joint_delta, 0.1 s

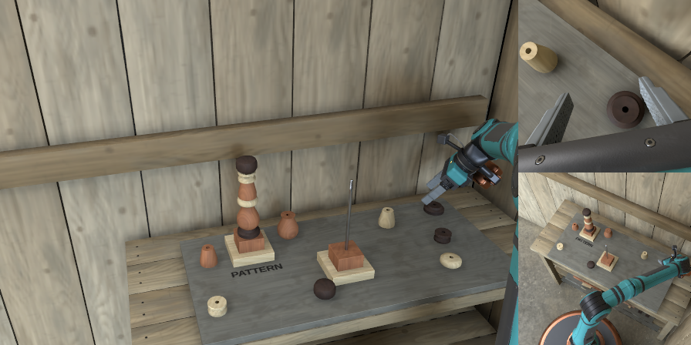R joints 8 9 104 39 66 83, 753 28 867, 17 56 -81, 95 -30 0, 80. Camera -521 342 1602, 87 11 -48, 11 -99 -2

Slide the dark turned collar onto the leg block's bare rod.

R521512514535454509500
